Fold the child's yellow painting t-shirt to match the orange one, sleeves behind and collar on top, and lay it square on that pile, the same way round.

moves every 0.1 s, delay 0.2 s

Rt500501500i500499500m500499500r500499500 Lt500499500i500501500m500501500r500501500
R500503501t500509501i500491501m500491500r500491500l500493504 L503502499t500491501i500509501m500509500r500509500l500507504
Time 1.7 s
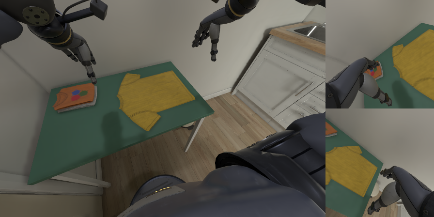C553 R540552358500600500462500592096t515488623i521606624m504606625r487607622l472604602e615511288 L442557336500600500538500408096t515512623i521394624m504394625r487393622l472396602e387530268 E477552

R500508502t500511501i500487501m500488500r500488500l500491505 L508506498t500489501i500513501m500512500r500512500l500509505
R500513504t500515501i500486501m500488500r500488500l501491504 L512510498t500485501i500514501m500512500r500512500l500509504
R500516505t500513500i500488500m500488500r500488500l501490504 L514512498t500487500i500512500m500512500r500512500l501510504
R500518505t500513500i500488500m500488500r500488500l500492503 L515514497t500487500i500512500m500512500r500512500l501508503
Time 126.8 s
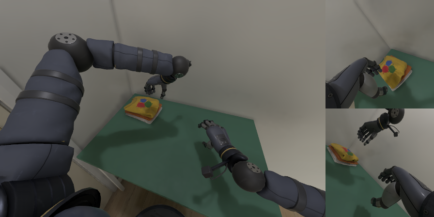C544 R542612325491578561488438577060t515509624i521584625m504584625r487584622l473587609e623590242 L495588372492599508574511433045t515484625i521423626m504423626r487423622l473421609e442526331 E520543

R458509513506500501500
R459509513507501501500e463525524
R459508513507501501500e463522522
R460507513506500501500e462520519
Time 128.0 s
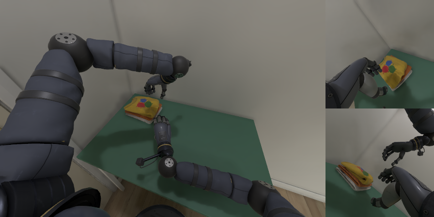C544 R491620345490562578492421561060t515509624i521584625m504584625r487584622l473587609e576614267 L495588372492599508574511433045t515484625i521423626m504423626r487423622l473421609e442526331 E520543

R472503512e471499508
R474503511502501500500e472500506
R476502510502501500500e474499505
R478502509502500500500e476498504
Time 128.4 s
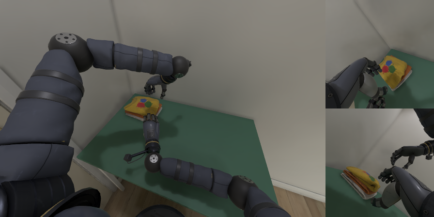C544 R479622350490559580493419558060t515509624i521584625m504584625r487584622l473587609e563614271 L495588372492599508574511433045t515484625i521423626m504423626r487423622l473421609e442526331 E520543

R480503508502500500500e479496504
R482503507e481492508
R485501507501500501500e485488511
R491500505e491491507
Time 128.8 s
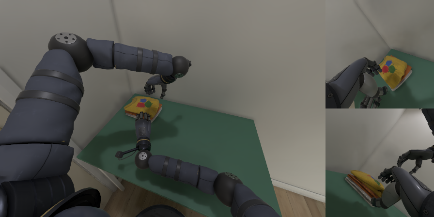C544 R470623354491557582493418556060t515509624i521584625m504584625r487584622l473587609e553612274 L495588372492599508574511433045t515484625i521423626m504423626r487423622l473421609e442526331 E520543

hold
hold
hold
hold
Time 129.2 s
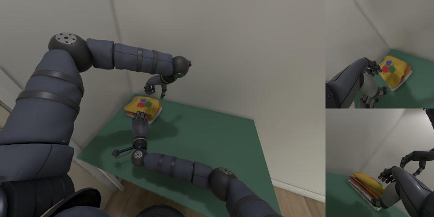C544 R467623355490556582494417556060t515509624i521584625m504584625r487584622l473587609e550610276 L495588372492599508574511433045t515484625i521423626m504423626r487423622l473421609e442526331 E520543

R507499495499500499500e508507495 L498502501
R514497490498500499500e515513489 L497504503501500501500
R520496487498500500500 L497505503501500502500
R522495486498500500500 L497505504502500502500
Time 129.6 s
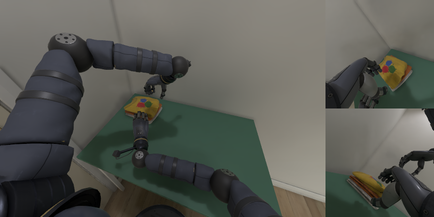C544 R470622353491558581493418557060t515509624i521584625m504584625r487584622l473587609e554612273 L494589373491599508574512433045t515484625i521423626m504423626r487423622l473421609e442526331 E520543

R524495485497499499500 L495507505502501502500
R526494483496499499500 L494508505502501502500
R529493482496500500500e532500494 L494508505502500502500
R532493482496500500500e534498494 L494508505502500503500e502500500
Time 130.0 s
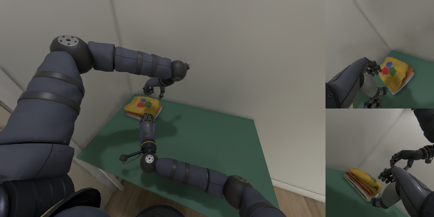C544 R481620346490561578492421561060t515509624i521584625m504584625r487584622l473587609e565615270 L492592375488599511573516433045t515484625i521423626m504423626r487423622l473421609e441528332 E520543

R535493484495499499500e536496492 L494508506503500503500
R538492485495499499500e537494490 L493509507503500503500
R539491485494500499500e538491489 L493510507503501503500
R540491486493500499500e539489489 L492510507503501503500
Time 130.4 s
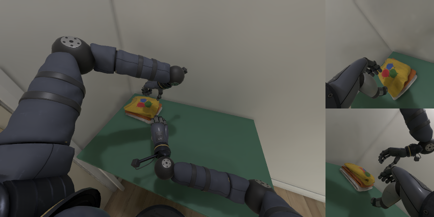C544 R496617338490567574491425566060t515509624i521584625m504584625r487584622l473587609e581613266 L489596378484598514572521434045t515484625i521423626m504423626r487423622l473421609e442528332 E520543

R542490487493500498500e540486487 L492511507503500503500
R543490486493499498500e541483485 L492511507503500504500
R543490486493499499500e541480483 L493510507504501504500
R543490486493500499500e540478481 L492511507504501504500
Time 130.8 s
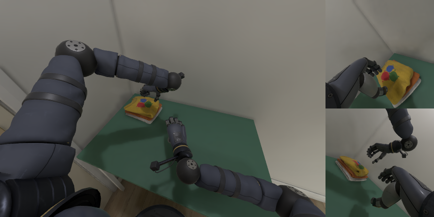C544 R514613331491574566489433573060t515509624i521584625m504584625r487584622l473587609e599607260 L485601382479596519570528434045t515484625i521423626m504423626r487423622l473421609e442531333 E520543

R542489487493500499500e538475479 L492511507503500503500
R541489487493499499500e537472476 L492510507503500503500
R540490487494499499500e535471473 L493510507503500503500
R540490488494500499500 L493510506503501503500
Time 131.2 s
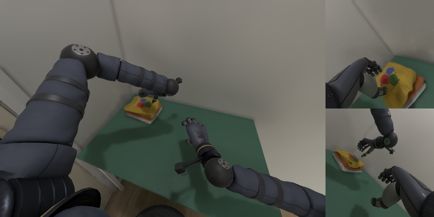C544 R532609325491581558487441580060t515509624i521584625m504584625r487584622l473587609e616596250 L482605385475594524568535436045t515484625i521423626m504423626r487423622l473421609e443533334 E520543

R538491489494500499500 L493509506503501503500
R535491489494500499500 L493508506503500503500
R533491490494500499500 L494508505502500503500
R531491491495499499500 L494508505502500502500
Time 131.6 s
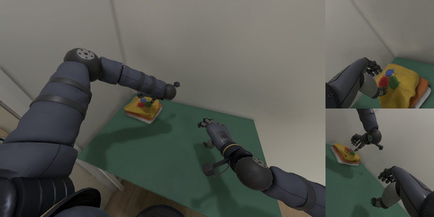C544 R549605319492586551486449585060t515509624i521584625m504584625r487584622l473587609e628584236 L479609388471591528566541437045t515484625i521423626m504423626r487423622l473421609e444536334 E520543

R528492492496499499500 L495507505502500502500
R525494493496500499500 L495506504502500502500
R522495494496500499500e508479479 L496505503502501502500
R519495495497500499500 L496505503
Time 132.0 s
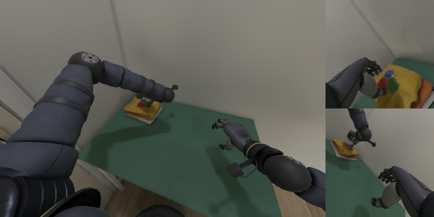C544 R561602315493589545485455588060t515509624i521584625m504584625r487584622l473587609e634574224 L476612390468589531564545438045t515484625i521423626m504423626r487423622l473421609e444538335 E520543

R511497497 L498503502
hold
hold
hold
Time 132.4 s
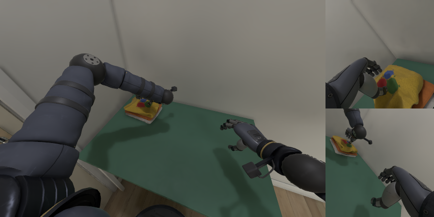C544 R566600314493590542485457589060t515509624i521584625m504584625r487584622l473587609e635569219 L475613391467589532563546438045t515484625i521423626m504423626r487423622l473421609e444539335 E520543

Lt504498500i500496500m500499500
Lt530483498i501478498m500488502r500495500l500499500
Lt550461485i503456489m500466501r499476500l497491499
Lt549441468i504446478m500443491r497456494l493477493
Lt521433456i504459477m500444482r496445480l489465483
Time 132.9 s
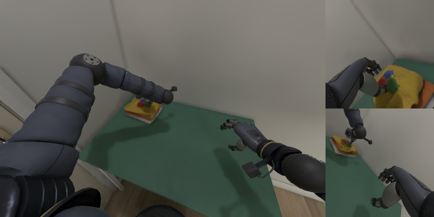C544 R566601314493590542485457589060t515509624i521584625m504584625r487584622l473587609e635569219 L475613391467589532563546438048t543470623i522402624m504410628r487416622l472418609e444539335 E520543

Lt494446461m500463481r496457477l491466478
Li501491492m500483488l494480484
Lt488488493i501495495m500490491r499490491l498492492
Lt493496499i501496496m500493492l499497497
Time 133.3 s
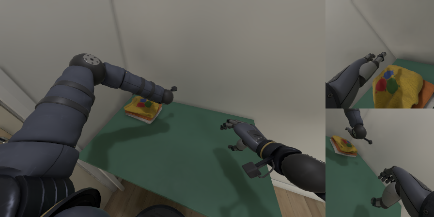C544 R566601314493590542485457589060t515509624i521584625m504584625r487584622l473587609e635569219 L475613391467589532563546438027t563400576i526361601m504354609r482359601l461380588e444539335 E520543

L499502501r500498498
L497504503501499501500
L495507505i500499499l500499499e498511502
L494509506501499501500l500499498e495514502
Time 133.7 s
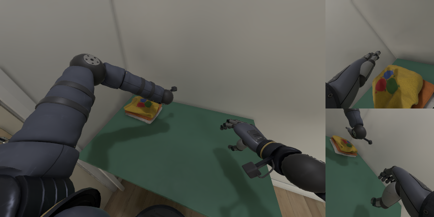C544 R566601314493590542485457589060t515509624i521584625m504584625r487584622l473587609e635569219 L475614392466588532563547438029t556396574i527357597m504347602r482355598l460377585e445540335 E520543

L492512506501499501500t501500500
L493513506501499501500
L494514505501499501500l500499499
L496514505501499501500t497499500
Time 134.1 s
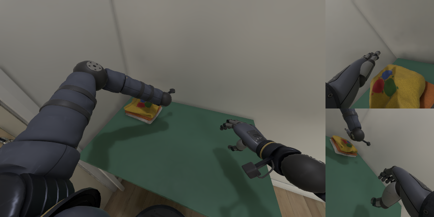C544 R566601314493590542485457589060t515509624i521584625m504584625r487584622l473587609e635569219 L472619395465588533564548440030t557397574i527357597m504347602r482355597l460378586e444546336 E520543

L496515505501499501500l500499499e499517501
L496516504501499501500t499500500l500499498e498521501
L497516502e499515500
R500499500 L498514501e503509501
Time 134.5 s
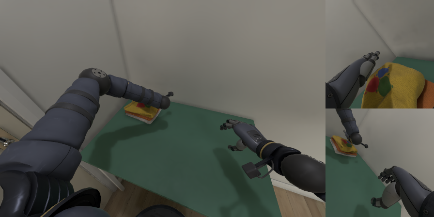C544 R566601314493590542485457589060t515509624i521584625m504584625r487584622l473587609e635569219 L470626397463587533564550442029t554396574i527357597m504347602r482355597l460377585e444553337 E520543

L499511501l500499499
L500510501
L500508500
Ll499499498
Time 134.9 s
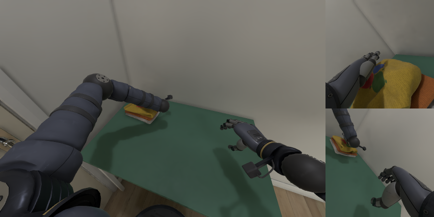C544 R566601314493590542485457589060t515509624i521584625m504584625r487584622l473587609e635569219 L469631397462586534564550442029t555396574i527357597m504347602r482355597l461377586e445556337 E520543

Ll499499498
hold
Ll500499499
L499501500
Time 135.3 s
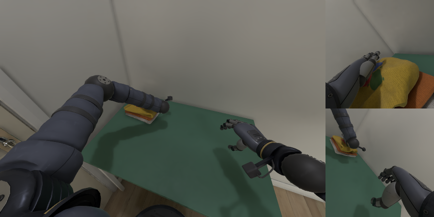C544 R566601314493590542485457589060t515509624i521584625m504584625r487584622l473587609e635569219 L469632397463586534564550442029t555396574i527357597m504347602r482355597l460378586e445557337 E520543

L499503500l500498498
L500505500l500498498
L501506500
L500506500
L500505500
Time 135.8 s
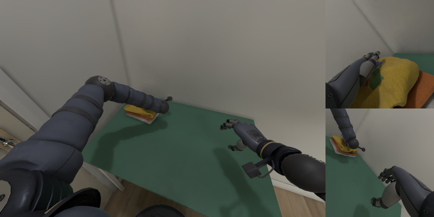C544 R566601314493590542485457589060t515509624i521584625m504584625r487584622l473587609e635569219 L469634397463586534564550442029t555396574i527357597m504347602r482355597l460376584e446558337 E520543

L500505500l500501501e497507499
L500506500e496512499
L499506500
L500505500
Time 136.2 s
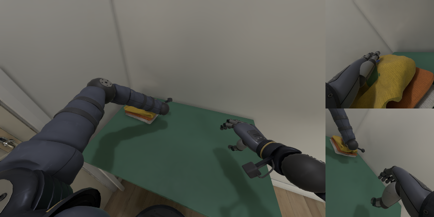C544 R566601314493590542485457589060t515509624i521584625m504584625r487584622l473587609e635569219 L469636397463586534564550442029t555396574i527357597m504347601r482355597l460376584e445562336 E520543

R500500500 L500506499
L500506499
L500505500
L500505500
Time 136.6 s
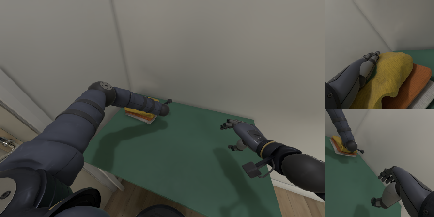C544 R566600314493590542485457589060t515509624i521584625m504584625r487584622l473587609e635569219 L469639397462586534564550442029t555396574i527357597m504347602r482355597l460377585e445564336 E520543

L500506500
L500506500
L500505500500500499500
L500505500
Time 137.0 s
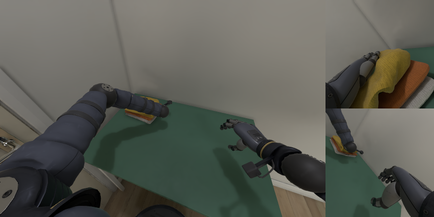C544 R566601314493590542485457589060t515509624i521584625m504584625r487584622l473587609e635569219 L469641397462586534564550442029t555396574i527357597m504347602r482355597l460377585e446565336 E520543

L500506500
L500506500
L500506500
L500506499
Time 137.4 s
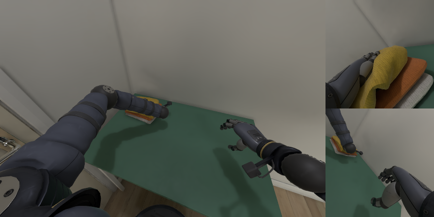C544 R566600314493590542485457589060t515509624i521584625m504584625r487584622l473587609e635569219 L469643397463587534564550442029t555396574i527357597m504347601r482355597l460377585e447567336 E520543

L500506500l500501501
L500507500
L500506500
hold
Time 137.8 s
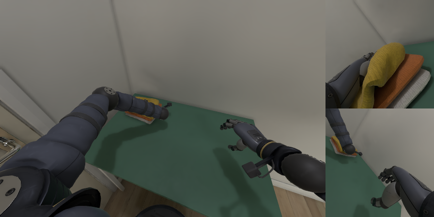C544 R566600314493590542485457589060t515509624i521584625m504584625r487584622l473587609e635569219 L469646397463587534564550442029t555396574i527356597m504347601r482355597l460377585e447569336 E520543

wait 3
Lt501500500l499500500
hold
hold
L499503500
L499504500
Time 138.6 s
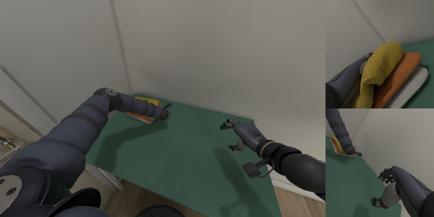C544 R566601314493590542485457589060t515509624i521584625m504584625r487584622l473587609e635569219 L470647397463587534564550442029t556396574i527356597m504347601r482355597l460377585e447569336 E520543

Ll500501501
L500503500
hold
L499503500
L499504500
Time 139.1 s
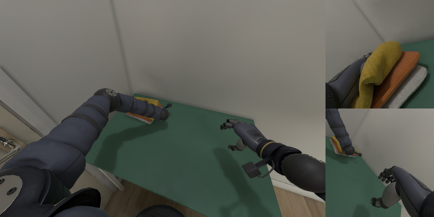C543 R566600314493590542485457589060t515509624i521584625m504584625r487584622l473587609e635569219 L470647398463587534564550442029t556396574i527356596m504347601r482355597l460377585e448570336 E520543

hold
Lt499500500
L499503500
L499504500
hold
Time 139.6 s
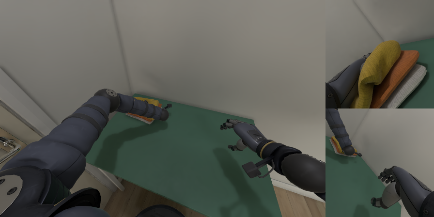C543 R566600314493590542485457589060t515509624i521584625m504584625r487584622l473587609e635569219 L470648398463587534564550442029t555396574i527356596m504347601r482355597l460377585e448570336 E520543

L499503500t501501501
L499504500r500501500
hold
Lt501501500
